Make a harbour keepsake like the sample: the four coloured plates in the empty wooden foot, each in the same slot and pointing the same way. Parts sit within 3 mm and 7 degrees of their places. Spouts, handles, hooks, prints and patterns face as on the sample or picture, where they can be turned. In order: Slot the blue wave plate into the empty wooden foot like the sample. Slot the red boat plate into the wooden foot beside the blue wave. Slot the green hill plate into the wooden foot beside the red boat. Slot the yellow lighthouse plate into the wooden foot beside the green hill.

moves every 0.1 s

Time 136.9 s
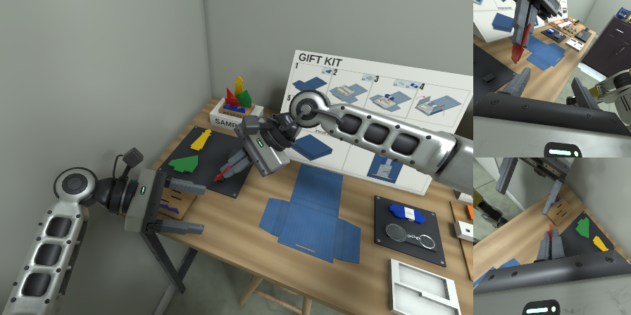C546 R492596329432573497454461580003e591557290 L483600307593536506509494401081e427601239 E500546

R465508500486529489500 L465513454504486503500
R465508500487529489500 L465512455504487503500e496488424
R465508500488530490500 L469510461503489503500e503485434
R466509499488530490500 L476509469502491503500
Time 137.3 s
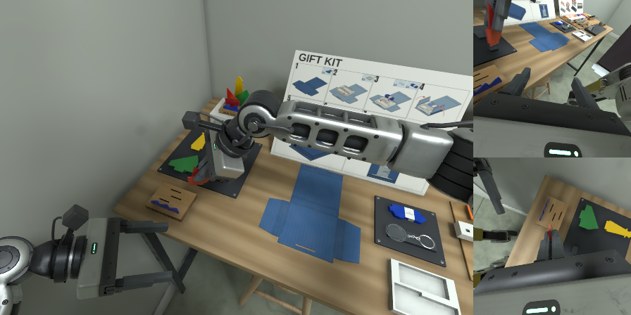C546 R477599329445583509488482598003e577554298 L469605290588540525528500404081e424597208 E500546

R466509498488530490500 L486506482501495501500
R466509498489530490500 L494503493500498500500
R468510498490528490500
R471511498491524492500 L500500499
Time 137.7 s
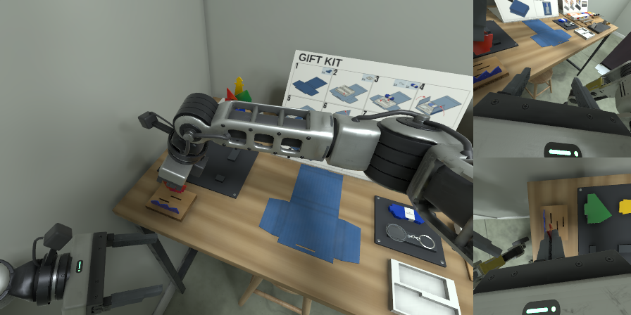C546 R463604328463592514527497596003e555552301 L466606287587540529531501405081e426594200 E500546

R479515499493517495500
R487518500496509497500
R494514501
R498508500500501500500
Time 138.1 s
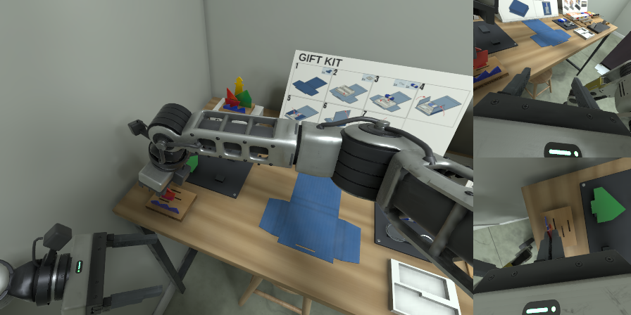C546 R458610328469594513539500592003e544553300 L466606286587540528531501405081e425593200 E500546

R500503500
hold
hold
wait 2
R498501501
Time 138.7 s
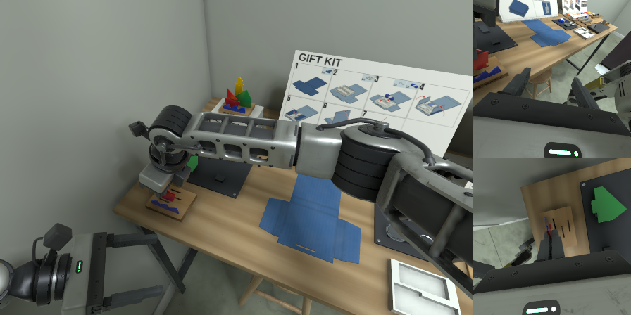C546 R458610328469594513539500592003e544554299 L466606286587540528531501405081e425594200 E500546

R497503502
R494506504
R492509507
R491510506
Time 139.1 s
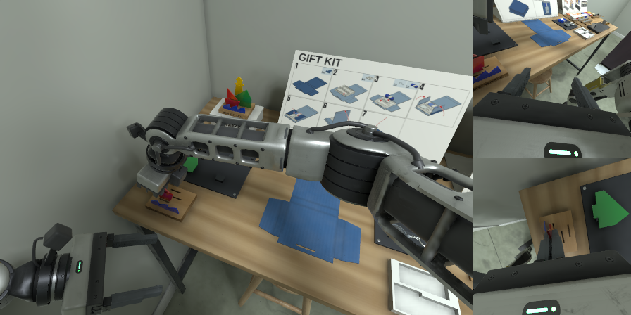C546 R456612330469594513539500592003e540555299 L466606286587540528531501405081e425594200 E500546

R493510505
R496510503
R499510501
R500509500
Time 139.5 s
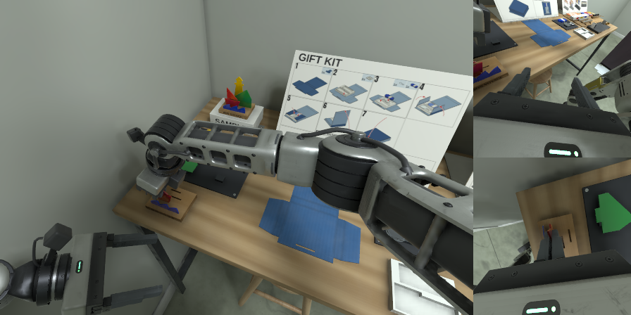C546 R454617332468594513539500592003e537556297 L466606286587540528531501405081e425594200 E500546

R500509500
R500509500
R500507500
R500507500
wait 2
R500504500
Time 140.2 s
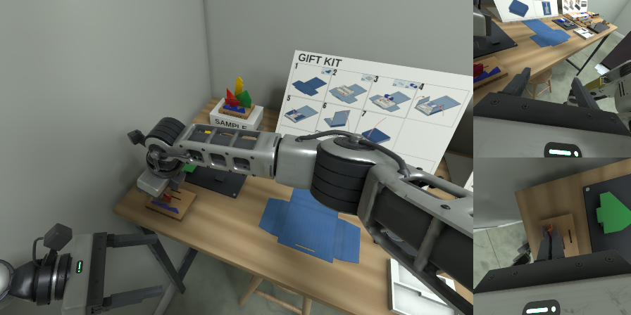C546 R453618332468594514539500592003e537557297 L466606286587540528531501405081e425594200 E500546

R500502500500500500513 L500500501
R500501500
hold
hold
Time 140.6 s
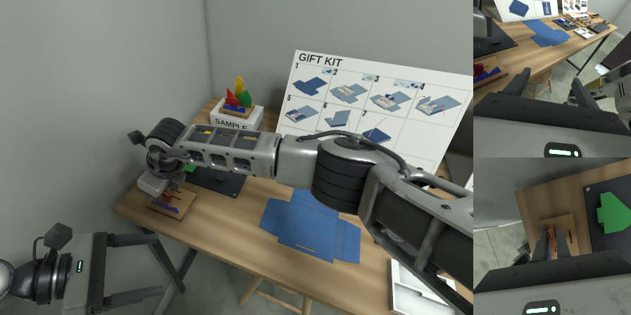C546 R454618332468594514539500592016e537557297 L466606286587540528531501405081e425594200 E500546

R500499500 L500500500500500500522
R500496500 L500500501
R500491500500500500514 L500499503500499501500
R503480501499500501500 L499496513497496502500
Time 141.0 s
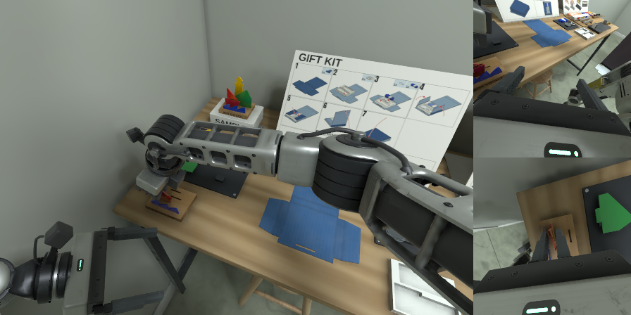C546 R454615332468594513539500592028e537556297 L466606288586541529532500405103e425594200 E500546

R508471502498501502500 L499492526494492504500
R521470504495505505500 L499487540491488507500
R535473505493509508500 L498483550488485509500e493514553
R546477507490511511500 L497481556487483509500e495512565
